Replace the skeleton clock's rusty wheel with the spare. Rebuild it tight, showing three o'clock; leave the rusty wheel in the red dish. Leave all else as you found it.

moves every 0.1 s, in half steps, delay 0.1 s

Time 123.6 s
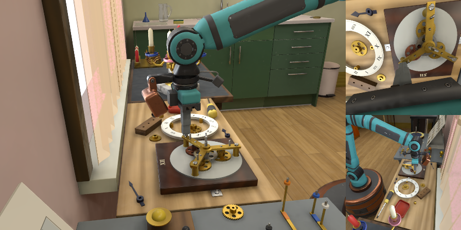C523 R507589423500600500513500401000

R502496500500632500500
R502496502500632500500
R503498501500632500500
R503498501500632500500
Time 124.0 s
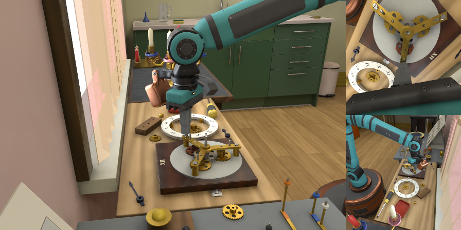C523 R507589424500600499429499430000

R501498501501632499500
R502498501501632498500
R502498501500632500500
R502498500500632500500
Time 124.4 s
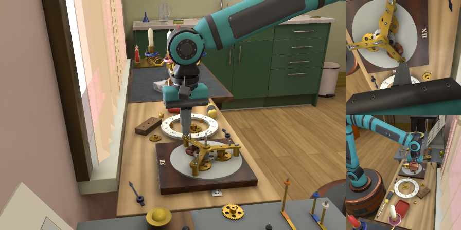C523 R507589424500600500400500505000

R502496500500632500500
R502496501500632500500
R501498502500632500500
R501500502500624500500
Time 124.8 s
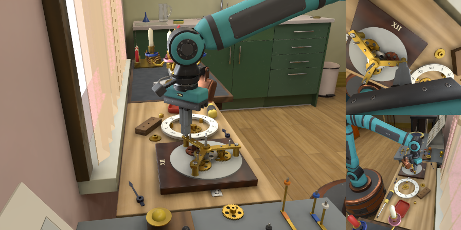C523 R507589423499600500436500577000

R502506501500586500500
R502512501500534500500
R502510501500466500500
R502510501500412500500
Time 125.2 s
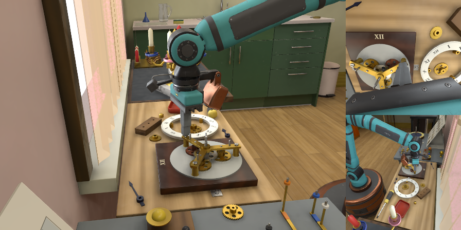C523 R507589423499600500462499592000

R502510501501378498500
R502510501500368500500
R501510501500366500500
R501510502500366500500
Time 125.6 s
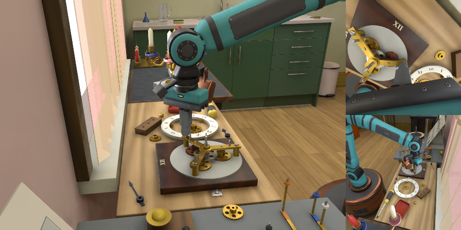C523 R507589423500600500409500540000

R501510502500364500500
R500510500500364500500
R500510500500366502500
R500510500500366502500
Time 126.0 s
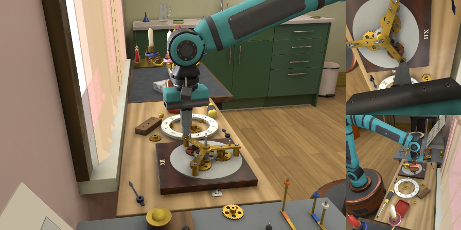C523 R507589423501600500405500470000

R500510500499366502500
R500510500500364500500
R500510500500364503500
R499510498499366503500
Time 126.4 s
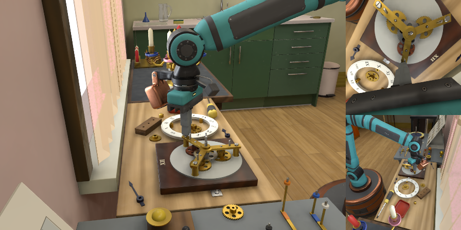C523 R508589424501600500457501410000

R499510498499366503500
R500510498500366500500
R500510498500364500500
R499510498498364499500
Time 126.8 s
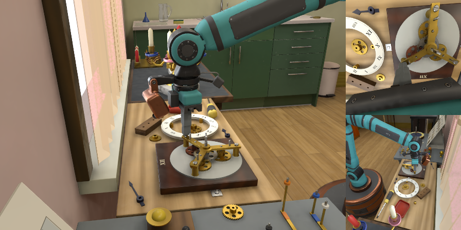C523 R507589424500600501546501411000

R499510497498366499500
R500510497497366500500
R500510497498366501500
R501510497498364501500
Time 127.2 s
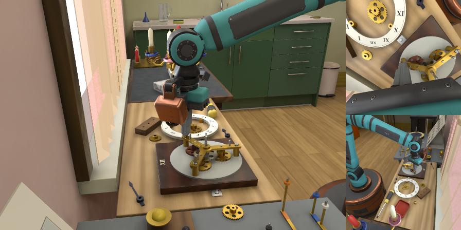C523 R507589424500600500596500474000

R501510498500366500500
R502510498500366500500
R502510498500366500500
R501510496498364499500
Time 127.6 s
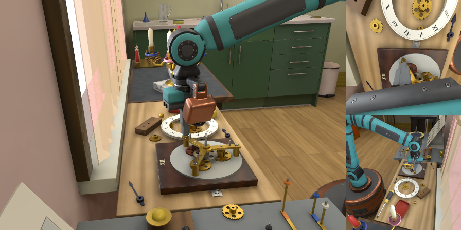C523 R507589424499600500585501553000

R502510497499364497500
R503510497500372497500
R502510499500412500500
R502510499500456500500
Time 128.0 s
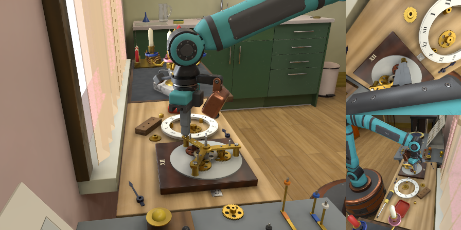C523 R507589424500600500526500596000

R502510499500486500500
hold
hold
R502500500
R502492500500506500500
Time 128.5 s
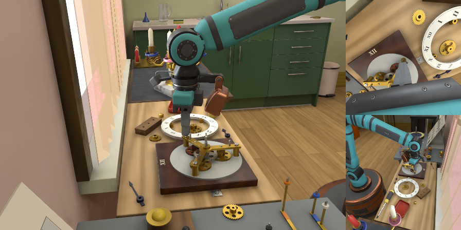C523 R507589424500600500521500598000

R502490500498544500500
R504490499498588500500
R504494501500620500500
R503496501500630500500
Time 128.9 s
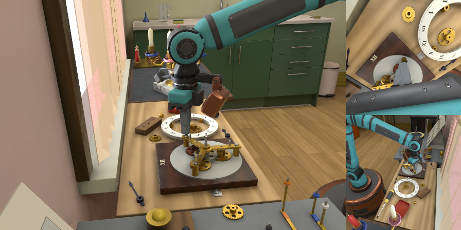C523 R507588423500600500560500580000

R501498502500632500500
R502498501499632502500
R502498501500632500500
R502496501500632500500
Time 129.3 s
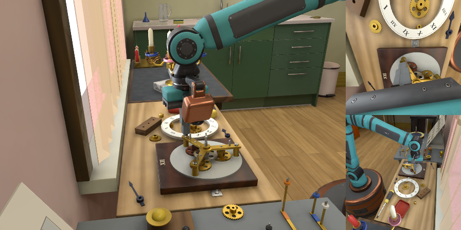C523 R507588423500600500599500510000

R502496500500632500500
R502498502500632502500
R503498501501632502500
R503498501500632500500
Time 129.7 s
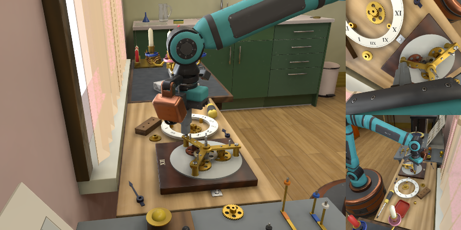C523 R507588423500600500575500434000

R503498500500632500500
R502498501499632502500
R502498501499632502500
R502496500500632500500
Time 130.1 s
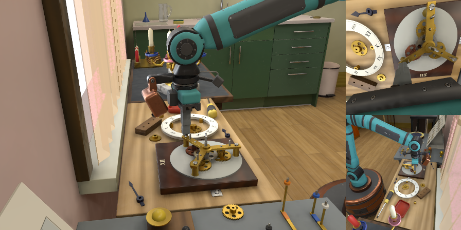C523 R507589423500600500503500400000

R502496500500632500500
R502498502500632500500
R503498501500632500500
R503498501500632500500
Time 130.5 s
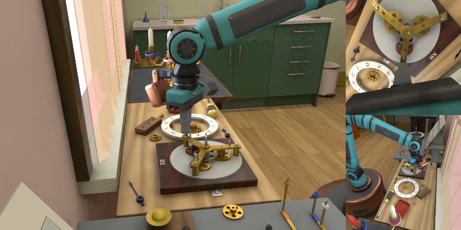C523 R507589423500600500429500430000

R501496501500632500500
R502496501500632500500
R502498501500632500500
R502498500500632500500
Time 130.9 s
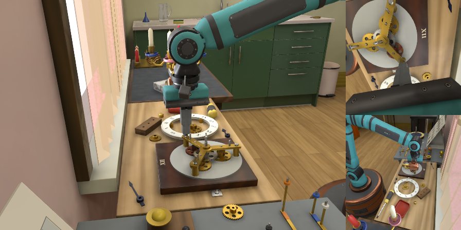C523 R507588423499600500400499494000

R502498500500632498500
R502496501499632498500
R501498502500632500500
R501500502500624500500
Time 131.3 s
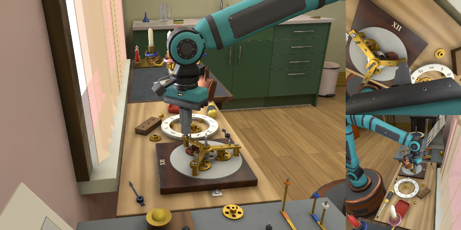C523 R507589423500600500436500576000

R502506501500586500500
R502512501500536500500
R502512501500466500500
R502510501500412500500
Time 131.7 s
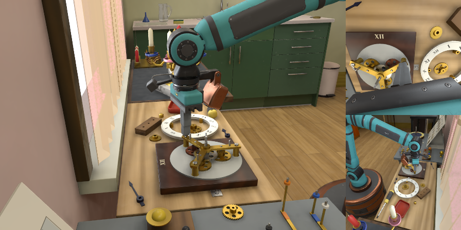C523 R507589423500600500466500594000

R502510501500378500500
R502510501500368500500
R501510501500364500500
R501510502500364500500
